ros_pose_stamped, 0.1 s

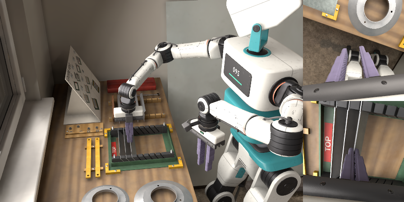R 512 -257 57, 0 0 -100, -98 18 0, 1. L 341 180 218, -1 0 -100, 30 -95 0, 31. Base. Camera 837 1142 1135, -25 -82 -52, -95 30 -1
right_pose: {position: {x: 0.5123, y: -0.2571, z: 0.0572}, orientation: {x: 0.640, y: -0.768, z: -0.002, w: 0.000}}
right_gripper: {position: 0.0009}
left_pose: {position: {x: 0.3411, y: 0.1798, z: 0.2181}, orientation: {x: 0.989, y: 0.150, z: -0.003, w: 0.001}}
left_gripper: {position: 0.0307}
base: {forward: 0.0000, left: 0.0000, turn_left: 0.000}

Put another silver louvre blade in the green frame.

right_pose: {position: {x: 0.5123, y: -0.2570, z: 0.0572}, orientation: {x: 0.640, y: -0.768, z: 0.002, w: 0.002}}
right_gripper: {position: 0.0199}
left_pose: {position: {x: 0.3410, y: 0.1798, z: 0.2181}, orientation: {x: 0.989, y: 0.150, z: -0.003, w: 0.002}}
